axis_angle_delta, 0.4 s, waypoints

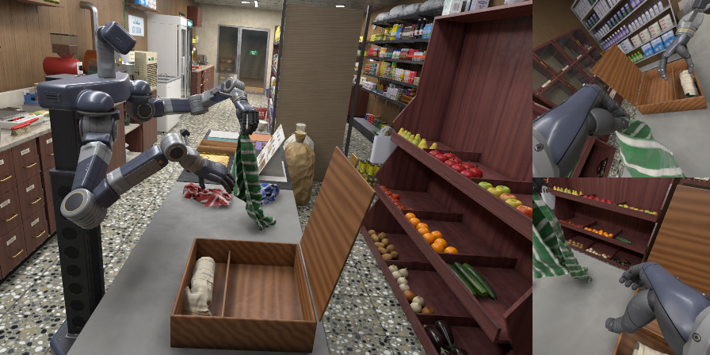R 472 -225 289, 2 50 -86, 99 14 10, 70, tips 15 4 124, 21 89 125, 4 90 125, -13 90 121, -28 91 108. L 548 48 420, 10 -32 -94, -47 82 -33, 0, tips 13 -42 126, 21 -51 126, 4 -51 127, -13 -47 122, -28 -49 109. Base. Camera 595 -1397 745, 4 94 -33, 100 -1 8

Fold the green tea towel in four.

right position: -1.1 1.0 -1.2; rotation: 0.89 0.14 -0.44 10.4; gripper: 7.0; thumb: 0.0 0.0 0.0; index: 0.0 0.0 0.0; middle: 0.0 0.0 0.0; ring: 0.0 -0.1 0.0
left position: -1.1 2.0 2.8; rotation: -0.53 0.62 0.57 9.9; gripper: 0.0; thumb: 0.4 -2.5 -1.0; index: -0.2 1.3 -0.5; middle: 0.1 0.9 -0.4; ring: 0.0 0.0 0.0; little: 0.0 0.0 0.0
base: 0.0 0.0 0.0
